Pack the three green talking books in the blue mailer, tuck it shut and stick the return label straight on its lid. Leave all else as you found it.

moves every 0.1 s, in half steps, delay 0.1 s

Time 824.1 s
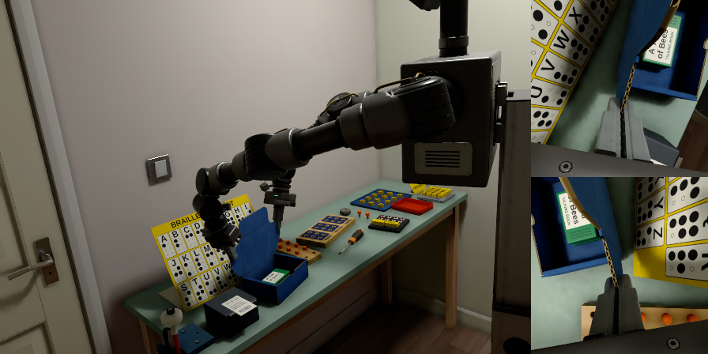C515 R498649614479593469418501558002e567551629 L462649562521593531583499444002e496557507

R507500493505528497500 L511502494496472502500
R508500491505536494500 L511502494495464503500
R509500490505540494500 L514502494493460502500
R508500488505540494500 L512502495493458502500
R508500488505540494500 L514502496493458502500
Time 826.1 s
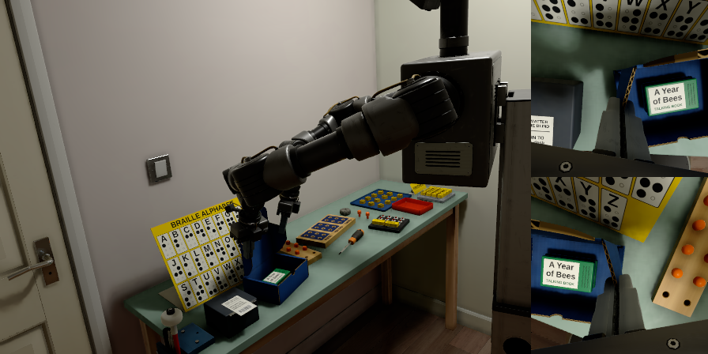C515 R502649603475597507527500596002e567556627 L473649562484597521580500560002e491566489

R494502486499540499500 L512504511499460499500
R496504486501536501500 L513504509501462501500
R499506486505530507500 L515506508506468505500
R505510486509522514500 L516512501509478514500
R513516485514512523500 L519516493515488522500e499526462
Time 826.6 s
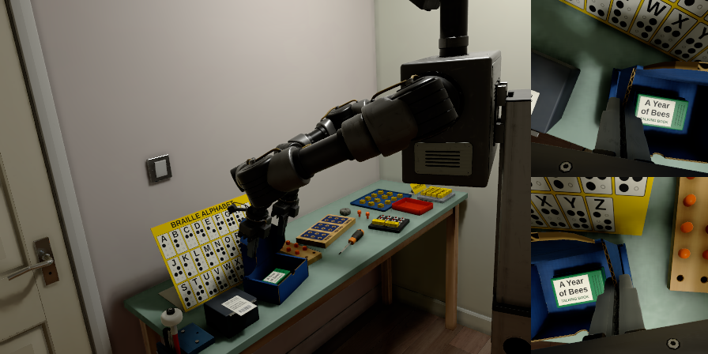C515 R501649600476596516555500584002e564559620 L476649564477596516557500582002e494569493

R520522483519504530500 L525522487520496529500
R523524483522500533500 L526526486523500531500
R524530482521498530500 L527530484521502530500
R527536482518498527500 L527538482520502526500
R527546482515496522500 L527548482515502522500
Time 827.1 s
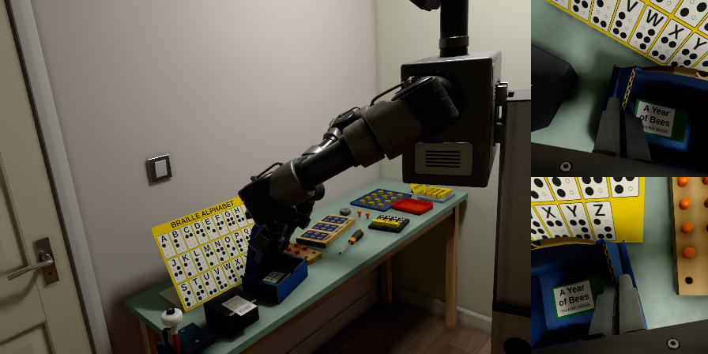C515 R505653597456584531559501581002e568566622 L481653561454584529553499585003e494576481

R529554483512496516508e506532481 L527558482511504518508
R522554487511496512500e502526477 L522558485508506512500
R514544491509496508500 L515548489505504510500
R507530495504498504500 L507532493503502505500
R501514499 L503516497
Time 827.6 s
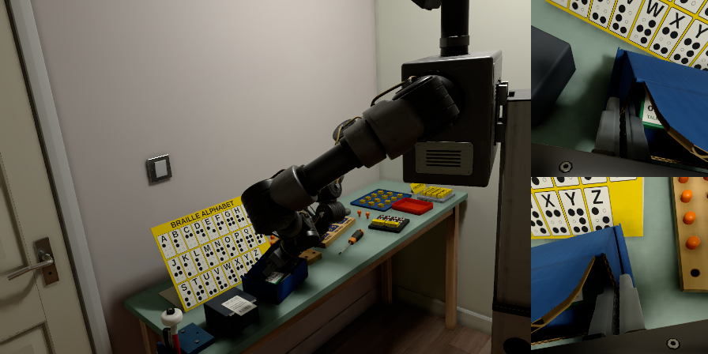C515 R511664593442571539556501583003e569574617 L487664557442572539555499584003e495579478

hold
hold
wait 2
L500504500499502499517
hold
hold
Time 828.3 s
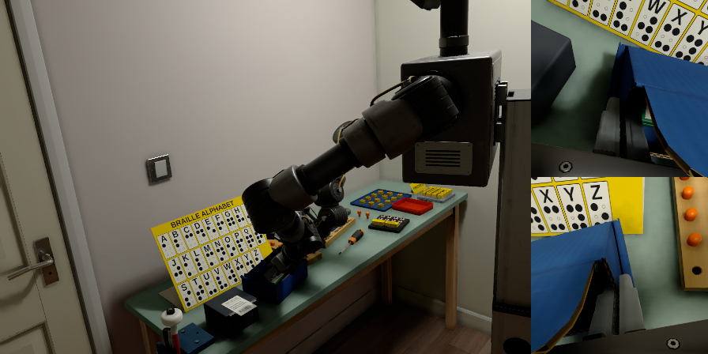C515 R511665593442571539556501583003e569574617 L487665557442571539555499583003e495579478

R500502500500500500500 L499502501500500500500
L504496498
L511488494
L522472487
L533458481500502497500
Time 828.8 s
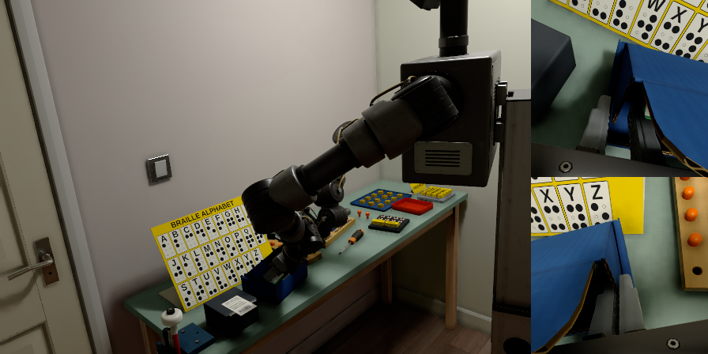C515 R511665593442571539556500583003e569574617 L488664556442571539556499583020e494578477

L547450480501504490500
L556450488503508481500
L562452499506512473500
L563450508505514467500
L562450515506516463500
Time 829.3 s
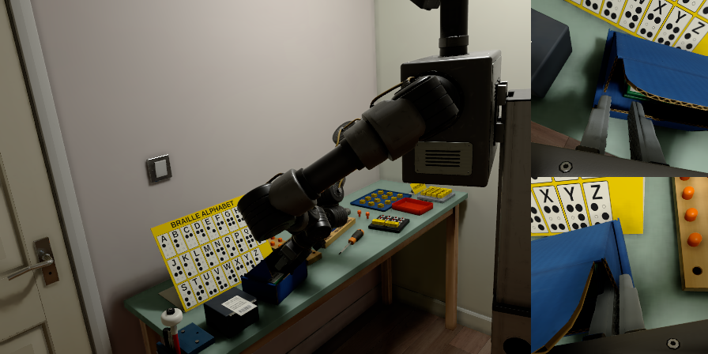C515 R511665593442571539556500583003e569574617 L499654553452576543559492580020e494579468

L558450520506516463500
L553450528506516463500
L546450541505516461500
L537448557505516461500
L527448572506516463500
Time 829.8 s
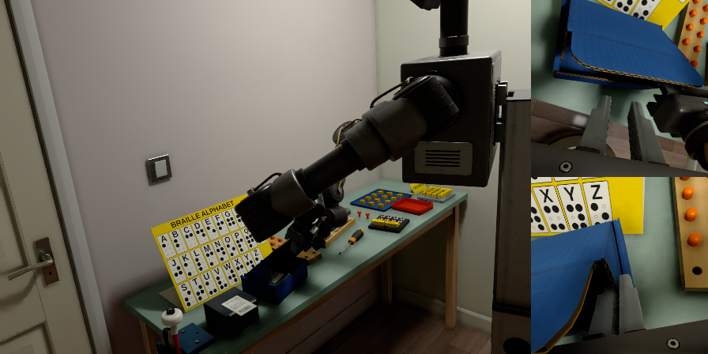C515 R511665593442571539556500583002e569574617 L513640560486584553563467570020e492575469

L517456574507514466500
L508468569505512470500e494478543
L501488552505508480500
L498510533502506489500
L495522514
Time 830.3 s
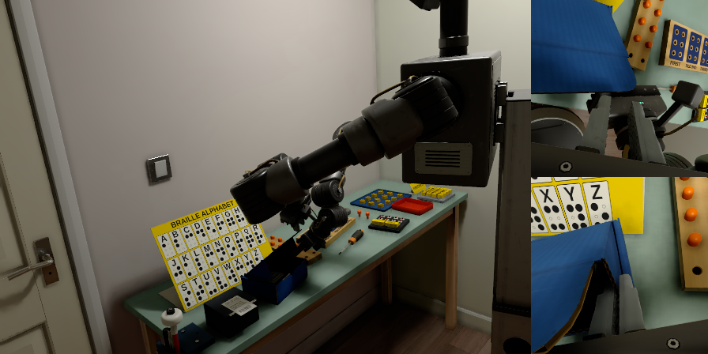C515 R511665593442571539556500583003e569575617 L516633575511582556559449563020e491572477

L495522506
L497516503
hold
hold
hold
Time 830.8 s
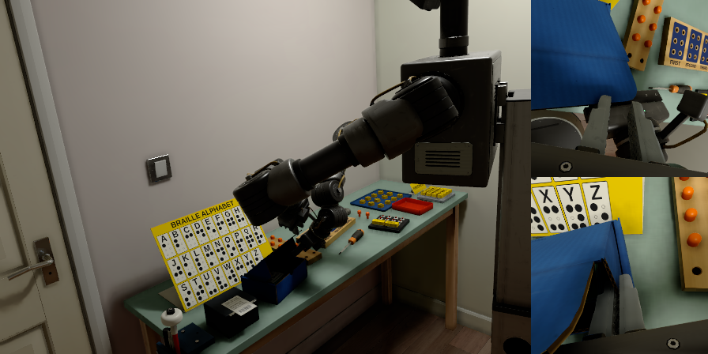C515 R511665593442571540557500582003e569575617 L515636576512582556559449562020e492573478

R501500499499500499540
R501498499499500499540
R501498499500500500540
R503496500500500500540
R514490499500500500540
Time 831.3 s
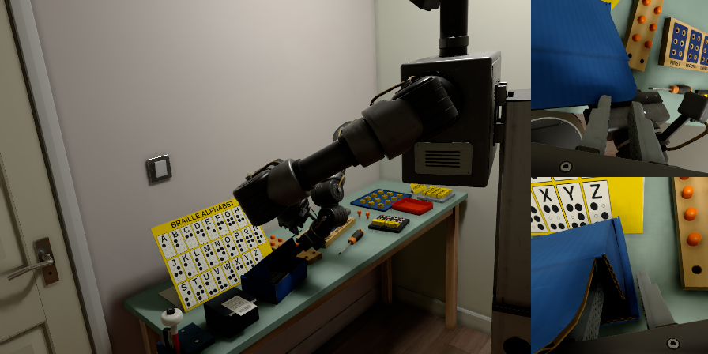C515 R511665593442571539557500582042e570575617 L515637577512582556559449562020e492573478

R527484500500500500540
R548474506497498500540
R559466518494494500534
R559462545489488501500
R552466571483480498500e527388602
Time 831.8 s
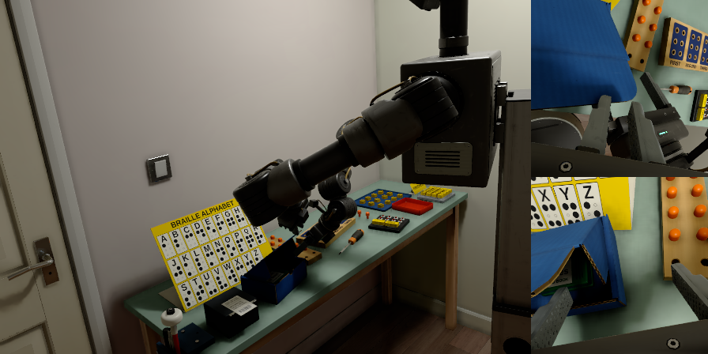C515 R521660594441572536554503584109e574574624 L515637576512582556559449562020e492573478

R530470586476476497500e543376611
R505472585471474496500e570406605
R460478569472472499500e581456583
R424482555470470500500e574494558
R400488537472468502500e544518526
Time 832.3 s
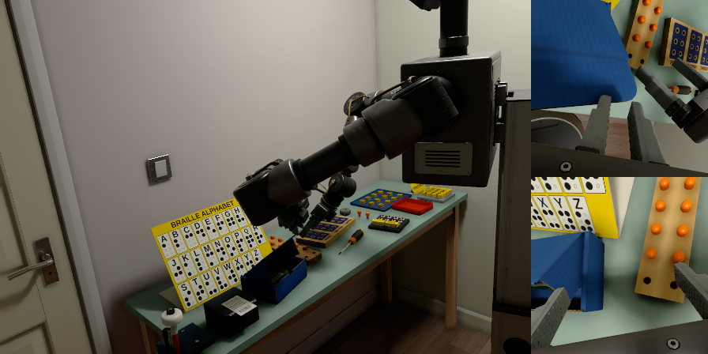C515 R522653612438578509537519591109e586553647 L515637577512582556559449562020e492573478

R392494521470468500500e507522498
R396506487470470500500e469526469
R400514456469470499500
R408524426472470499500
R410526414472470499500 L499500499
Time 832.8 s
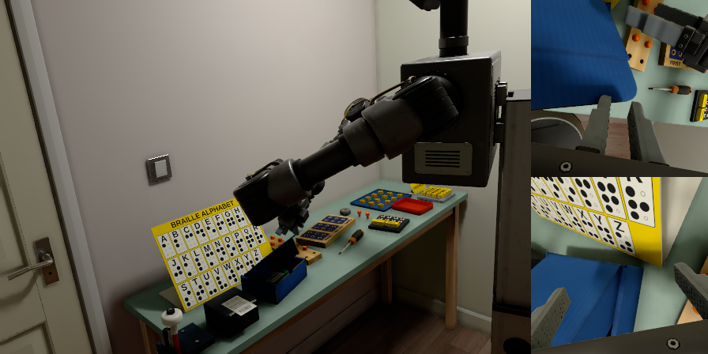C515 R498655611441576474515541590109e586559645 L515637577512582556559449562020e492573478

R420532407473470500500
R433534413475472501500
R459534426480476501500
R483532444486482501500
R497522465492494500500
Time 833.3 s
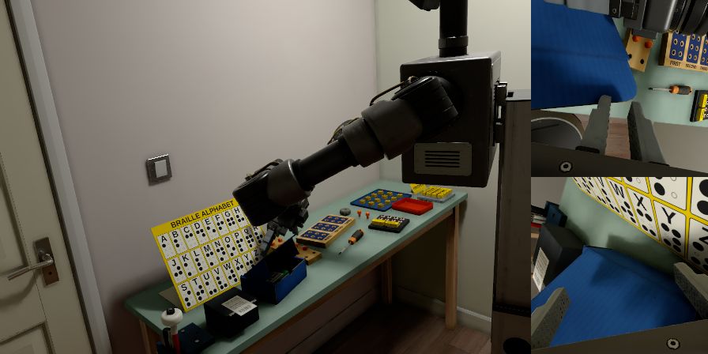C515 R483662591450568447495559581109e571574620 L515637576512582556559449562020e492573478

R502512480497502497500
R503504494
hold
hold
L499504501503500505500
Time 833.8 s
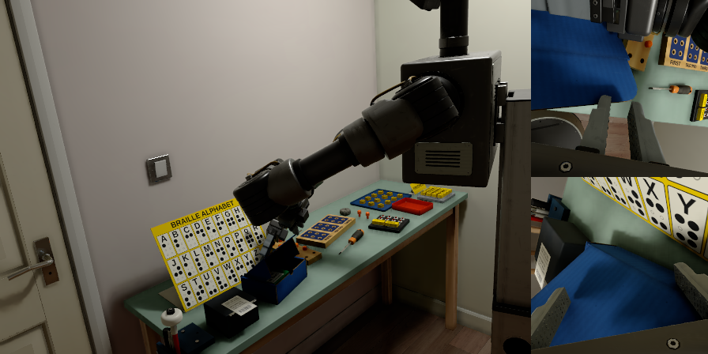C515 R483664587451568445495560580109e569578614 L515637576512582556559449562019e492573478

R501502499 L499506501508500512500
L500508503514500520500
L500510503518498527500
L499510504523498531500
L497510503523500534500
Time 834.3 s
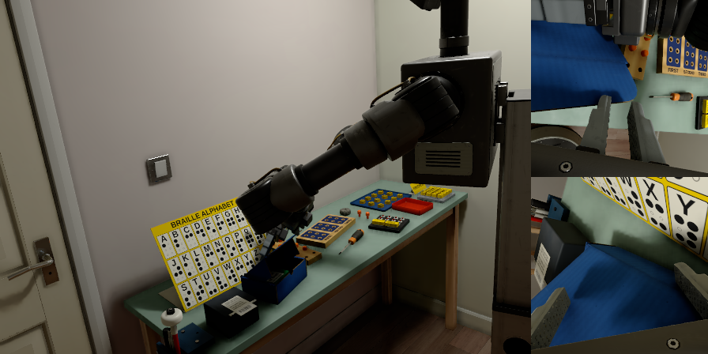C515 R482664587451568446495560580110e569578614 L516637576500577564566452558019e493577474

L495508503523500534500
R503502494499500499500 L495512503521500530500
R504502496497498500500 L496520502517498523500
R505502494496496502500 L497530500514498518500
R505502494497496503500 L499540499511498515500
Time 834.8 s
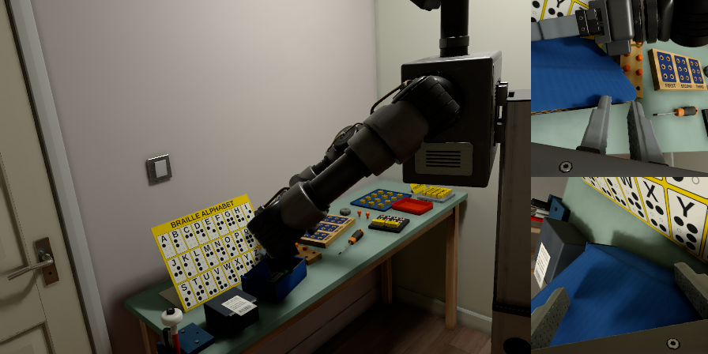C515 R482664588450567445493560580110e569578613 L517639576484564575576460550019e498587465

R507504493499496501500 L500546497509498514500
R509504492497494500500 L498552496508498512500
R509504492496494499500 L500554497506500511500
R511504494496492502500 L497554500503500505500
R510504495497492503500 L495552503500500500500
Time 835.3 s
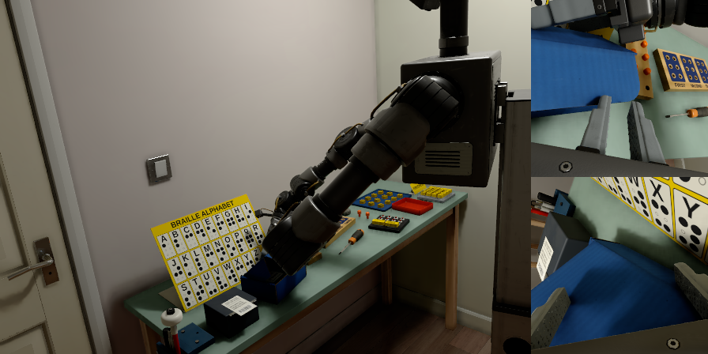C515 R483664588451565442487560579110e570579614 L518650575479558579580464548019e505596461

R508504497499490504500 L489550509495498493500
R508504497499490504500 L485546511491498486500
R508504500499490504500 L482538511489500482500
R508504500497490503500 L482532511488500481500
R508504500497490503500 L484526512488500484500
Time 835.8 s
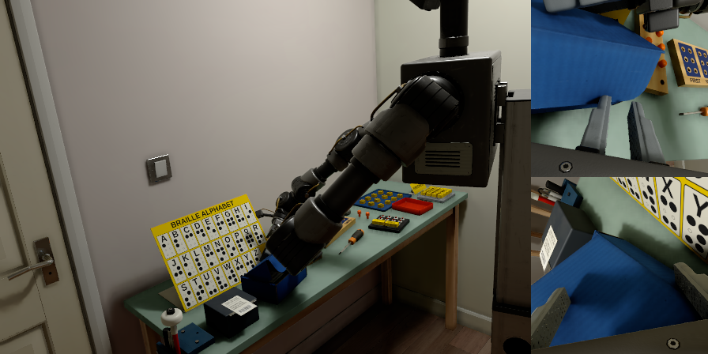C515 R485664587453563438478560577109e570580612 L516660576484564575576460550019e507597464

R507502498499492504500 L484518512489500485500e486484531
R507502498499494501500 L485512511492500488500e489484525
R504502498499496501500 L489508509
L495504506497500497500
hold
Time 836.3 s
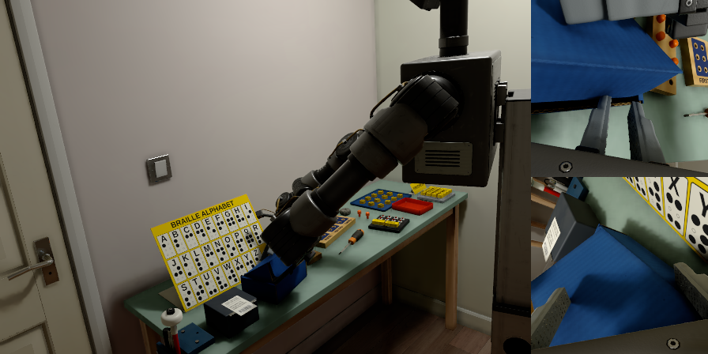C515 R486664587455561435472559575109e570583608 L513664579490570571572456554020e505594470

hold
hold
R503504497506496500500 L501506501500500497500
R504506496514492499500 L503512500497500495500
R505508494520490499500 L504520498495500493500
R507508495521490500500 L504520498495498493500
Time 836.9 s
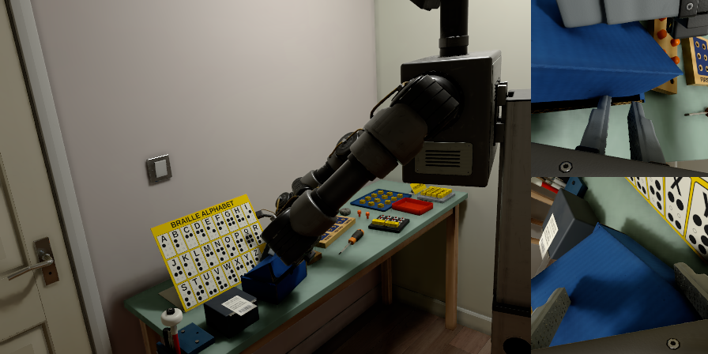C515 R486665587456564437470556577110e570582609 L513665578491571570571456554020e505595470

R507510498524492500500 L504520498
R507512498527492500500 L504514498
R507514498530494500500e489472512 L504510498
R507518498533494500500e491476508 L504508498
R506520500535496499500e490478505 L505504497499502499500
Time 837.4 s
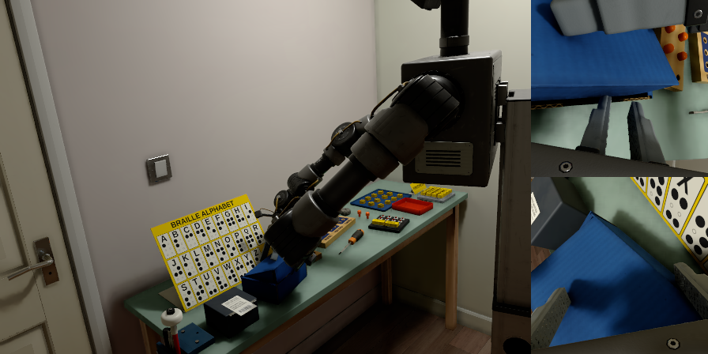C515 R487667586460575447464540584110e567574613 L514668578492572569570455556019e506596471

R504520501535496499500 L510498495
R504520501534500501500 L522488485
R501520501534500501500e491492489 L533474478
R501514501527502503500 L542468471
R503508500520502502500 L540470474
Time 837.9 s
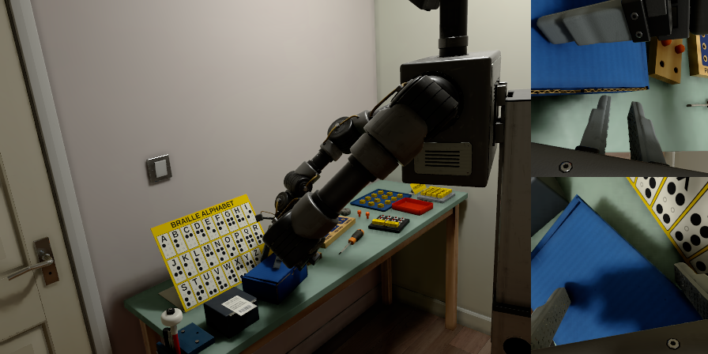C515 R488670586460586468462517591110e565570613 L518666575493573568570455555020e506596468

L526482483
R501508501 L510492495
L501500501
hold
hold
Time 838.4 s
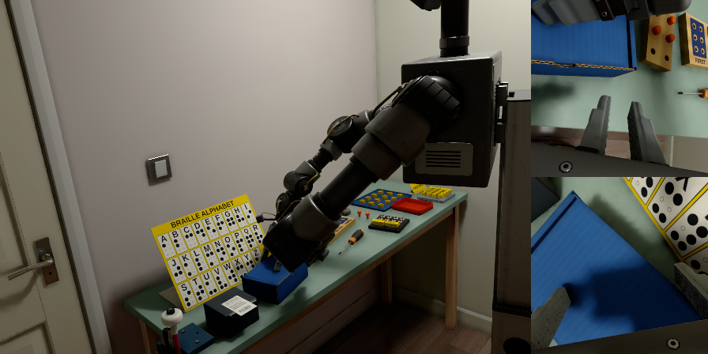C515 R488671586460588475463510592110e564569613 L523662572493573568570455555020e506596465

R499498501 L489500488504494496500
R497484503 L477498474509490492500
R495464503504498501500 L461496451515482486500
R493444502504494501500 L450492436520476483500
R497442497504486501500 L445492424524472479500
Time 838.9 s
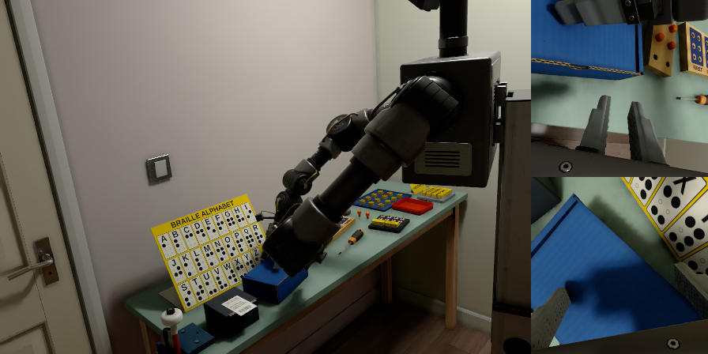C515 R488668586460588476463509592109e564567615 L519662568492569572564449557020e506596458

R498448496507476501500 L443492422526472477500
R498456493509468502500 L441492423524472479500
R497460492510464501500 L439492424524470479500
R498462490510462501500 L438492423524470479500e520484424
R501466490511464502500e490472496 L441494423524472479500e520484432
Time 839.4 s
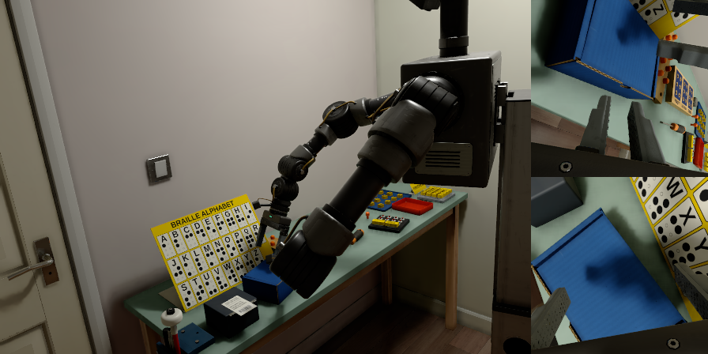C515 R487656585464589473445503584109e561556617 L506660550485556581540428557020e510594435

R501470493509470502500 L438492423526472480500e521484438
R503480494504480501500 L441494423524472479500
R499488499501490501500 L441492423524470479500
R500498500 L439492421524470479500
L439494421524470479500
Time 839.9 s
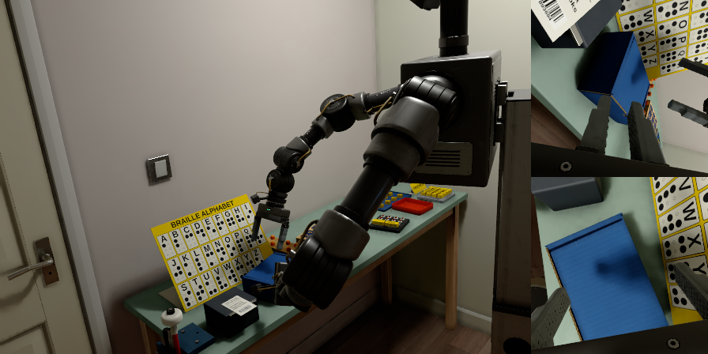C515 R487650583468590471429497570109e560550617 L491658531474543586513413547020e515591420

L438494420524472479500
L438494420524472479500
L442492424524472479500
L451494438520476483500
L466496457515482489500
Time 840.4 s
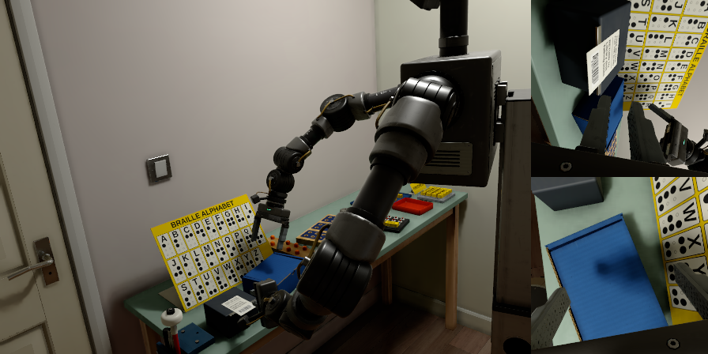C515 R487650583468590471429497570109e560550617 L477656512461532586487405529020e521589411

L482498478
L494500492503496497500
hold
hold
hold
